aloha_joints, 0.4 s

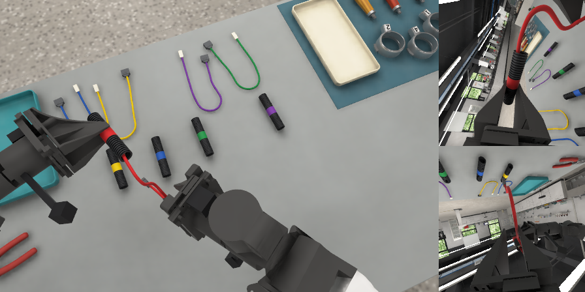R joints 42 -44 134 24 89 3, 269 -103 220, 67 63 -39, -66 75 6, 25. L joints 29 -6 126 -21 60 97, 382 -16 274, 52 -85 -13, -23 1 -97, 20. Camera 154 -147 760, 32 -8 -94, -22 -98 1
[0.502, -0.102, 2.192, -0.374, 1.054, 1.689, 0.27, 0.738, -0.772, 2.332, 0.415, 1.558, 0.056, 0.33]

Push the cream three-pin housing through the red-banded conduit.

[0.503, -0.102, 2.194, -0.370, 1.056, 1.689, 0.21, 0.696, -0.821, 2.362, 0.416, 1.494, 0.042, 0.40]
